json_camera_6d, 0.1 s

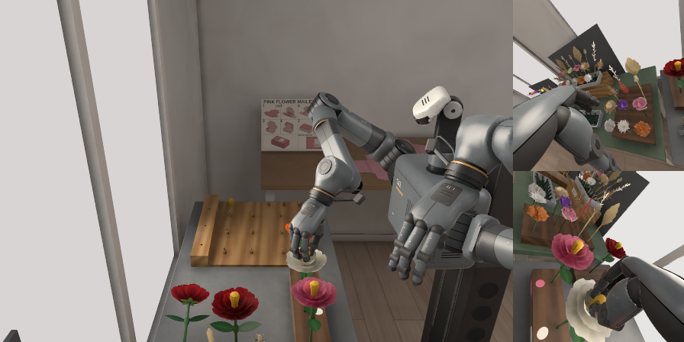R 132 213 1100, -2 91 41, -71 27 -65, 8, tips 16 34 121, 24 56 124, 6 60 123, -14 43 57. L 280 142 727, 0 91 42, 80 -25 55, 96, tips 17 13 122, 29 -106 123, 6 -107 125, -18 -107 121. Base. Camera 910, -1 -91 -42
{"right": {"position": [0.132, 0.213, 1.100], "rotation": [0.704, 0.306, -0.641, -0.710, 0.273, -0.650], "gripper": 0.008, "thumb": [0.016, 0.034, 0.121], "index": [0.024, 0.056, 0.124], "middle": [0.006, 0.060, 0.123], "ring": [-0.014, 0.043, 0.057]}, "left": {"position": [0.280, 0.142, 0.727], "rotation": [-0.605, -0.333, 0.723, 0.796, -0.251, 0.550], "gripper": 0.096, "thumb": [0.017, 0.013, 0.122], "index": [0.029, -0.106, 0.123], "middle": [0.006, -0.107, 0.125], "ring": [-0.018, -0.107, 0.121]}, "base": [0.000, 0.000, 0.000]}

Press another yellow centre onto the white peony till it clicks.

{"right": {"position": [0.132, 0.230, 1.111], "rotation": [0.703, 0.300, -0.645, -0.712, 0.299, -0.636], "gripper": 0.000, "thumb": [0.021, 0.068, 0.105], "index": [0.023, 0.039, 0.115], "middle": [0.006, 0.041, 0.115], "ring": [-0.013, 0.043, 0.057]}, "left": {"position": [0.276, 0.144, 0.727], "rotation": [-0.605, -0.332, 0.724, 0.796, -0.254, 0.549], "gripper": 0.096, "thumb": [0.017, 0.013, 0.122], "index": [0.029, -0.106, 0.123], "middle": [0.006, -0.107, 0.125], "ring": [-0.018, -0.107, 0.121]}, "base": [0.000, 0.000, 0.000]}
